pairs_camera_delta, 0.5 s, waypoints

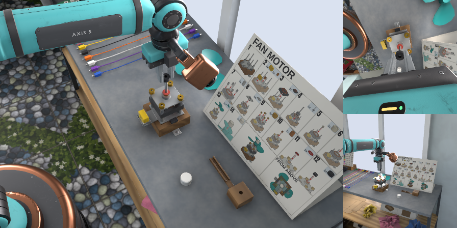R -16 -107 967, 0 58 81, 87 -39 28, 21. Camera 926, 0 -58 -81

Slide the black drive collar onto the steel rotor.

position x=+0 y=+5 z=+6 grip=-21
